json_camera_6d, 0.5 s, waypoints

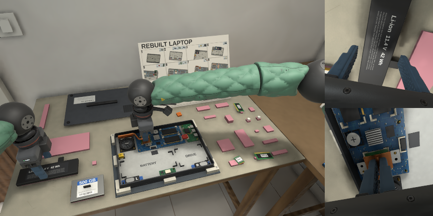R -65 109 776, 0 75 67, 25 64 -72, 5. L -378 184 663, 0 75 66, -25 -64 72, 69. Camera 635, 1 -75 -66
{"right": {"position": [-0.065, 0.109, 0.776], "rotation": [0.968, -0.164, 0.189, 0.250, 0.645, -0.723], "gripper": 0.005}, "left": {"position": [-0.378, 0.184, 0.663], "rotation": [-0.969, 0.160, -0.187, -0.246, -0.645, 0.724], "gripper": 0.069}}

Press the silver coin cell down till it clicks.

{"right": {"position": [-0.066, 0.111, 0.778], "rotation": [0.968, -0.162, 0.190, 0.250, 0.645, -0.722], "gripper": 0.020}, "left": {"position": [-0.379, 0.184, 0.663], "rotation": [-0.969, 0.160, -0.188, -0.247, -0.645, 0.724], "gripper": 0.069}}
